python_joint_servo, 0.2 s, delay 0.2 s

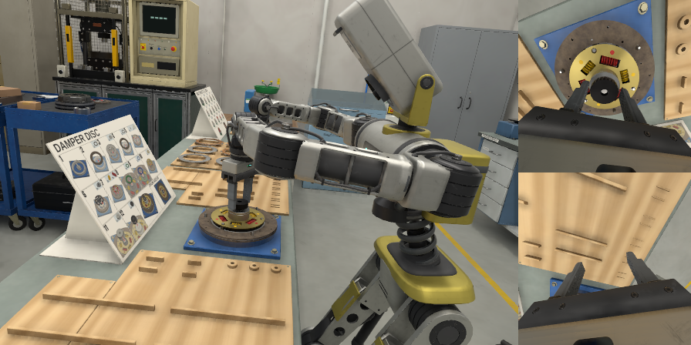R joints 83 81 -73 115 -87 99 -81, 364 -371 104, 0 0 -100, -91 -42 0, 77. L joints 96 -3 -92 78 96 -89 -134, 410 -92 87, 0 0 -100, 57 82 0, 55. Torso joints 384. Base. Camera 412 813 457, -5 -95 -30, -100 3 8
right.servo_j([1.442, 1.408, -1.282, 2.001, -1.524, 1.725, -1.406])
right.gripper.move(0.077)
left.servo_j([1.674, -0.047, -1.610, 1.365, 1.684, -1.551, -2.344])
left.gripper.move(0.055)
torso.move(0.384)
base.move(0.000, 0.000, 0.000)

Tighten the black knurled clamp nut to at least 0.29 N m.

right.servo_j([1.444, 1.407, -1.281, 2.000, -1.523, 1.728, -1.406])
left.servo_j([1.701, -0.053, -1.637, 1.362, 1.710, -1.532, -1.411])
left.gripper.move(0.062)
